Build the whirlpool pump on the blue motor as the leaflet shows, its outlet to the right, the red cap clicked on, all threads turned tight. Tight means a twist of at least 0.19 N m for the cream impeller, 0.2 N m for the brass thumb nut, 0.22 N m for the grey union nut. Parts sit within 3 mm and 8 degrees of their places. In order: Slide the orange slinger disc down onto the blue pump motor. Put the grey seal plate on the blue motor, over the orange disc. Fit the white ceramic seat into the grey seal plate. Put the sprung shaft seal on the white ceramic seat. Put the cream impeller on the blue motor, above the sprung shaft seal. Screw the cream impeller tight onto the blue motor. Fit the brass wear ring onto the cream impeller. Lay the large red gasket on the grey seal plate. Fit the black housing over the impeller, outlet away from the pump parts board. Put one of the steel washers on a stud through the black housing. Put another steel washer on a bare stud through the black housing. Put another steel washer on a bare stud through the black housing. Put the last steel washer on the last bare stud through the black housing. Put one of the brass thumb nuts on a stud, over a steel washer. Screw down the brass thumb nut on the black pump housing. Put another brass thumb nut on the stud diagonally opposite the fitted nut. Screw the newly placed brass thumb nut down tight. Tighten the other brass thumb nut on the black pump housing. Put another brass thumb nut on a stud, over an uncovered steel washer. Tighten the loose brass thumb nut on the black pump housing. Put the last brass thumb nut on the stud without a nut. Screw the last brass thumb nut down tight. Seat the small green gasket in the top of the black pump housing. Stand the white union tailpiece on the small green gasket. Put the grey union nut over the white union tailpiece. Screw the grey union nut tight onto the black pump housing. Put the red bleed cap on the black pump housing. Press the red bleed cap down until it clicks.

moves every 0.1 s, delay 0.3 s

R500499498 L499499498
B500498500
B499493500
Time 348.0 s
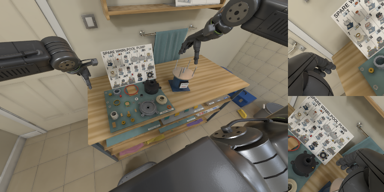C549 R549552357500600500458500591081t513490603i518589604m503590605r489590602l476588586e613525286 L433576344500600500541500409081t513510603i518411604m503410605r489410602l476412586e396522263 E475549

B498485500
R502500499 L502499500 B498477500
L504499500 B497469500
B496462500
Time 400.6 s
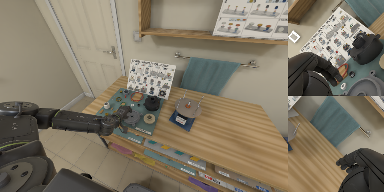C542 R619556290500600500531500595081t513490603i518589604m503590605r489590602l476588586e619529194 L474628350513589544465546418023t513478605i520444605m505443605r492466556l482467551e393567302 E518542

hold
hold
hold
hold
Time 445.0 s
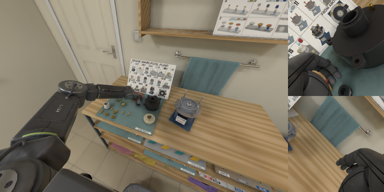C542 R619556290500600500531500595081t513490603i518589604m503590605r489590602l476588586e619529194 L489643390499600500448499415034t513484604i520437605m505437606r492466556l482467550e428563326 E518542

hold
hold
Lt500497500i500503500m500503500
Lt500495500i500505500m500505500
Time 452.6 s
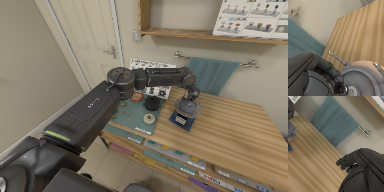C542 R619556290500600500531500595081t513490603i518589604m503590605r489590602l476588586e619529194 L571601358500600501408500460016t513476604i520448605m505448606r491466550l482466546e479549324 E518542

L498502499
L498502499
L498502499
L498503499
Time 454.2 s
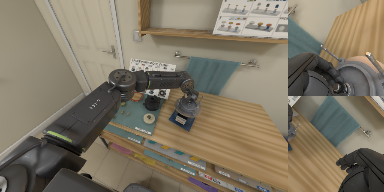C542 R619556290500600500531500595081t513490603i518589604m503590605r489590602l476588586e618529194 L571606358500600501408500460015t513476604i520448606m505448606r492464548l482465544e479551324 E518542

hold
Lt500494499m500504499
Lt500498500i500501500m500501500
Lt500501500i500499500m500499500
Lt500501500i500499500m500499500
Lt500502500i500498500m500498500
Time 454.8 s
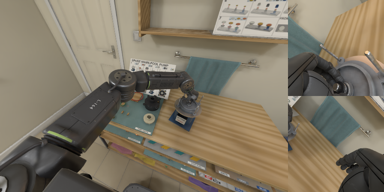C542 R619556290500600500531500595081t513490603i518589604m503590605r489590602l476588586e618529194 L571606358500600501408500460015t513476604i520448606m505448606r492464548l482465544e479551324 E518542

Lt500503500i500498500m500498500
L499499499t500506500i500493500m500493500r500501501l500500501
Lt500504500m500494499r500501504l500502502
Lr500500503l500501502
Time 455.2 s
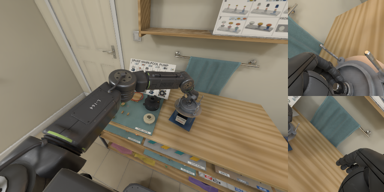C542 R619556290500600500531500595081t513490603i518589604m503590605r489590602l476588586e618529194 L571606358500600501408500460019t513477605i521446606m505446606r492464548l482465544e479551324 E518542

Li499498500r500501503l501502503
Lr500500502
Ll501501503
Lr500500502
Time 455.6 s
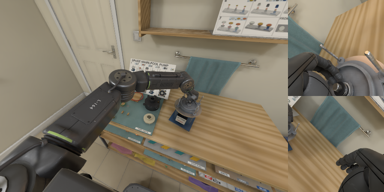C542 R619556290500600500531500595081t513490603i518589604m503590605r489590602l476588586e618529194 L571606358500600501408500460030t513482605i521440606m505440605r492465551l482466545e480551324 E518542

hold
Lr500500502l500500501
Lr500500501l500500501
L498497499
L498490499r500501501
L498482499
L499474499
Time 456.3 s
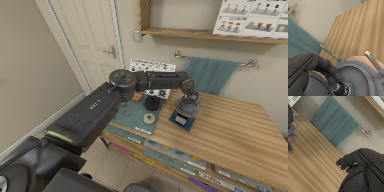C542 R619556290500600500531500595081t513490603i518589604m503590605r489590602l476588586e618529194 L571606358500600501408500460030t513482605i520439606m505439605r492465555l482468549e480551324 E518542

L499471499
L499477499
hold
hold
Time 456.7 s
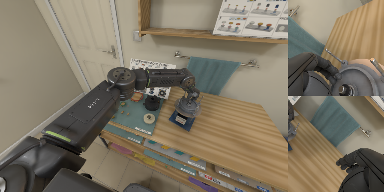C542 R619556290500600500531500595081t513490603i518589604m503590605r489590602l476588586e618529194 L571601358500600501408500460030t513482605i520439606m505439605r492466555l482468550e479549324 E518542

hold
hold
L498485499t500502500i500498500m500498500
L496471499t500508500i500492500m500492500
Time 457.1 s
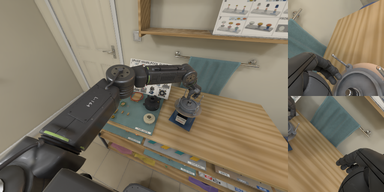C542 R619556290500600500531500595081t513490603i518589604m503590605r489590602l476588586e618529194 L571597358500600501408500460030t513482605i520439606m505439605r492466555l482468550e479547324 E518542

L489458501500498500500t500512500i500488500m500488500e491477500
L479456502500495499500e482472503
L462470505500490500500
L447488506500486500500
L437507506500483500500
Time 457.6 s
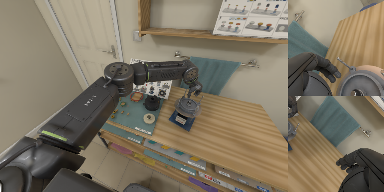C542 R619556290500600500531500595081t513490603i518589604m503590605r489590602l476588586e618529194 L570591358500600501408500460043t513488605i520433606m505433605r492466555l482468550e478543324 E518542

L433519505499482500500
L434528502499482500500e445497505
L436534499499483500500e448500502
L439540497499484500500e452503500
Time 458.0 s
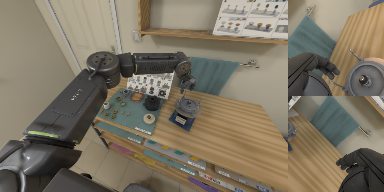C542 R619556290500600500531500595081t513490603i518589604m503590605r489590602l476588586e618529194 L557585360500600501414501449054t513494605i520427606m505427605r492466555l482468550e465536327 E518542

L442544495499484500500e457511500
L445548494499485500500e461518500
L448550492499485500500e463522499
L451552491500486500500e467524498
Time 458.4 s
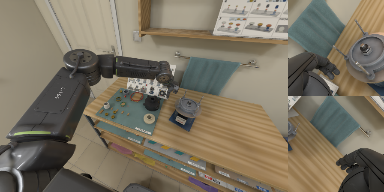C542 R619556290500600500531500595081t513490603i518589604m503590605r489590602l476588586e619529194 L538594361500600501425501434054t513494605i520427606m505427605r492466555l482468550e448536328 E518542

L455553490500487500500
L460550490500489500500
L467546491499490500500
L476540493499493500500
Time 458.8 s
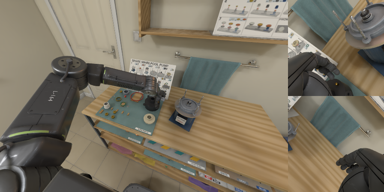C542 R619556290500600500531500595081t513490603i518589604m503590605r489590602l476588586e619529194 L522609359501600501437501422054t513494605i520427606m505427605r492466555l482468550e436541328 E518542

L485534495
L491523497500498500500
hold
L498505499
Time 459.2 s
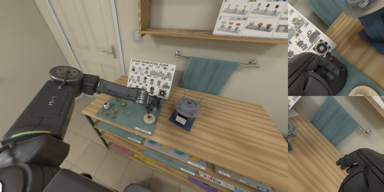C542 R619556290500600500531500595081t513490603i518589604m503590605r489590602l476588586e619529194 L512624357501600500446500416054t513494605i520427606m505427605r492466555l482468550e429550327 E518542

hold
hold
hold
hold
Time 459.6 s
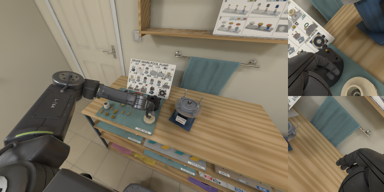C542 R619556290500600500531500595081t513490603i518589604m503590605r489590602l476588586e619529194 L509630356500600500447500415054t513494605i520427606m505427605r492466555l482468550e428554327 E518542

hold
L500499499
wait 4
L499509500e505503501
L499519500500499501500e508509502
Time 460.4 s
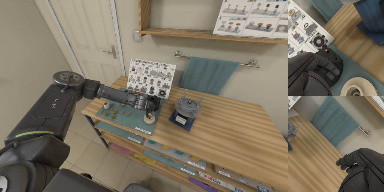C542 R619556290500600500531500595081t513490603i518589604m503590605r489590602l476588586e619529194 L510630356500600500447500415054t513494605i520427606m505427605r492466555l482468550e429554327 E518542

L499528500e508513502
L499531499
L499527499
L499522499
L498514499
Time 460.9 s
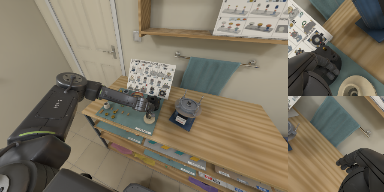C542 R619556290500600500531500595081t513490603i518589604m503590605r489590602l476588586e619529194 L510634356500600500448500415054t513494605i520427606m505427605r492466555l482468550e430556327 E518542

hold
hold
hold
hold
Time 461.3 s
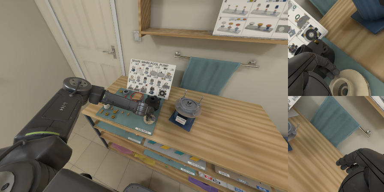C542 R619556290500600500531500595081t513490603i518589604m503590605r489590602l476588586e619529194 L510642356499600500448500415054t513494605i520427606m505427605r492466555l482468550e432561327 E518542

Lt500497500i500501500m500503500
Lt500495500i500503500m500505500
Lt500495500m500505500
Lt500496500m500505500
Lt500496500i500503500m500505500
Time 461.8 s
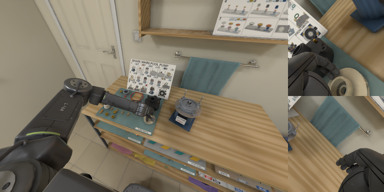C542 R619556290500600500531500595081t513490603i518589604m503590605r489590602l476588586e619529194 L510643356499600500448500414053t513493605i520427606m505428605r492466555l482468550e432561327 E518542

Lt500496500m500505500
Lt500496500i500504500m500505500
Lt500496500i500505500m500505500
Lt500499500m500505500
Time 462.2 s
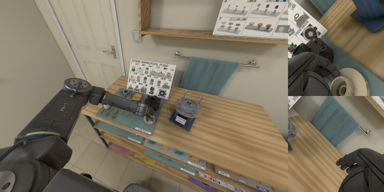C542 R619556290500600500531500595081t513490603i518589604m503590605r489590602l476588586e619529194 L510643356499600500448500415043t513488605i520431606m505435605r492466555l482468550e432561327 E518542

Lt500501500i500506500m500500499
Li500507500m500499500
Li500507500
Lt500495499i500503499m500502500
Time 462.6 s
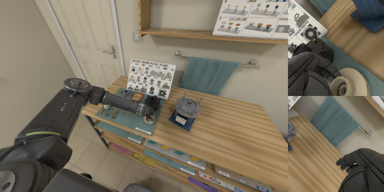C542 R619556290500600500531500595081t513490603i518589604m503590605r489590602l476588586e619529194 L510643356499600500448500415037t513486605i520436606m505438606r492466555l482468550e432561327 E518542

Lt501486498i500504499m500506499r500500498l500499499
Lt501479496i499507498m500509497l501500498
Lt502480496i499510498r500500497
Lt501485497i499508498m500506498l501500498
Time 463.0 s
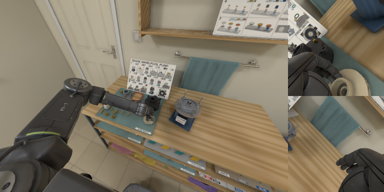C542 R619556290500600500531500595081t513490603i518589604m503590605r489590602l476588586e619529194 L510643356499600500448500415036t513488605i520440606m505438605r492466555l482468550e432561327 E518542

Lr500500498l500500498
Lr500500498l500500498
Lr500500498l500500498
hold
Lr500500498l500499498
hold
L500498500
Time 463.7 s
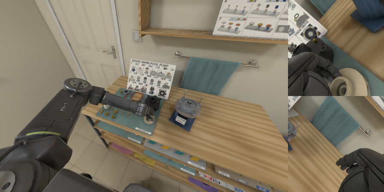C542 R619556290500600500531500595081t513490603i518589604m503590605r489590602l476588586e619529194 L510643356499600500448500415034t513485604i520439605m505439605r492466551l482467545e432561327 E518542

L500491500t502486497r500499498l500499499
L499482500
L499470499
L499459499e493474500
L499447499e491465498
L499438499t501484497i498509498m500507498r499499499l500499499e492462497
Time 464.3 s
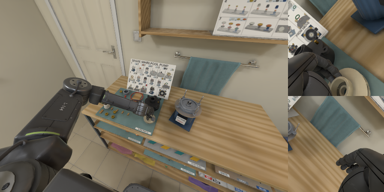C542 R619556290500600500531500595081t513490603i518589604m503590605r489590602l476588586e619529194 L510641356500600500448500415034t513485604i520439605m505439605r492466548l482466543e432560327 E518542

L499432499t501482497i498510498m500508498e488459494
Re499497500 L499429499t501480495i498511497m500509497e489460492
L499427499t501479495i499512497r500499500e490461491
L499427499e491462490
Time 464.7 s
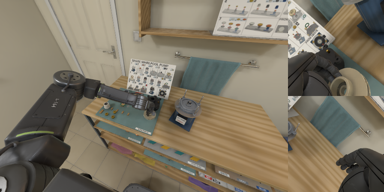C542 R619556290500600500531500595081t513490603i518589604m503590605r489590602l476588586e619529194 L510627356500600500448500414034t513485604i520439605m505439605r492465548l482465543e429552327 E518542

L499431499e493466490
L500436499e495468490
L500444499
L499452499
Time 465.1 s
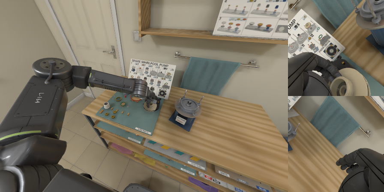C542 R619556290500600500531500595081t513490603i518589604m503590605r489590602l476588586e619529194 L510605356500600500448500414033t513485604i520439605m505439605r491464547l482465542e425539324 E518542

L499467499t501486497i499508498m500506498
hold
L499492499
hold
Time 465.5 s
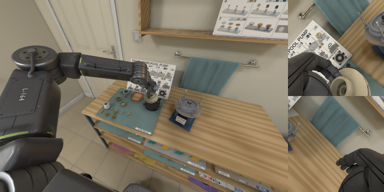C542 R619556290500600500531500595081t513490603i518589604m503590605r489590602l476588586e619528194 L510587356500600500448500415033t513485604i520439605m506439605r491464547l482465542e424531321 E518542

hold
hold
B500500499
B503502491
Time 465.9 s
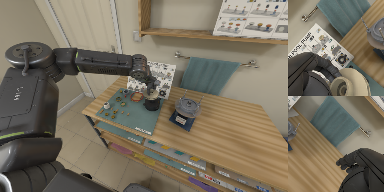C542 R619556290500600500531500595081t513490603i518589604m503590605r489590602l476588586e619528194 L510583356499600500448500415034t513485604i520439605m506439605r491464547l482465542e424529321 E518542

B509506477
B517510460
B523513446
B527515435
B529517429
